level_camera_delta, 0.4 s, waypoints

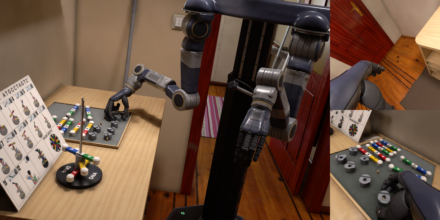R -139 639 1530, 10 93 -36, -96 0 -27, 40, tips 15 19 124, 24 74 125, 7 74 126, -10 40 66, -21 39 60. L 292 466 952, 0 100 0, 41 0 91, 96, tips 15 12 123, 21 -106 124, 4 -106 125, -13 -107 122, -28 -104 102. Base. Camera 1417, 4 35 93, 99 -12 0

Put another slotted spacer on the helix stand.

R500500500500500500490t500505500i500496500m500494500r500500500l500500500 L500500500500500500500 B500500500
